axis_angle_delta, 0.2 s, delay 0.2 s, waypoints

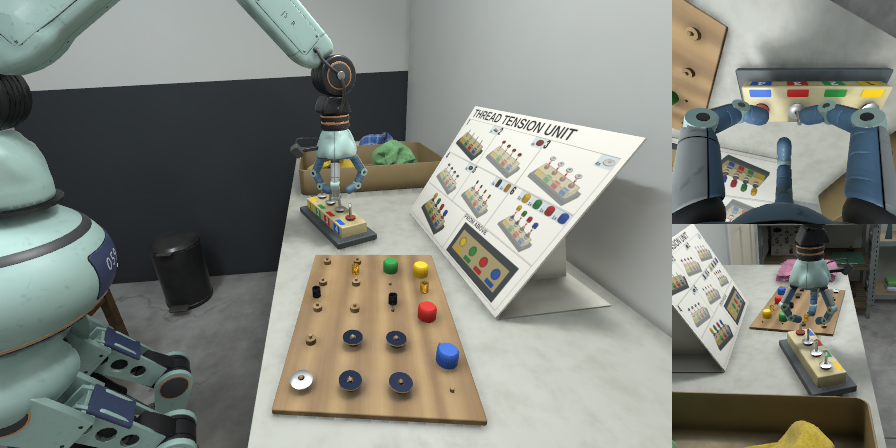R 537 -43 858, 0 0 -100, 51 86 0, 38, tips 0 -27 132, 23 13 133, -24 14 133. Camera 237 -686 1118, 37 83 -43, 90 -43 -5

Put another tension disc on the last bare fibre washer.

position: -5.9 -9.2 -0.1; rotation: 0.55 0.11 0.83 0.4; thumb: 0.0 0.0 0.0; index: 0.0 0.0 0.0; middle: 0.0 0.0 -0.1
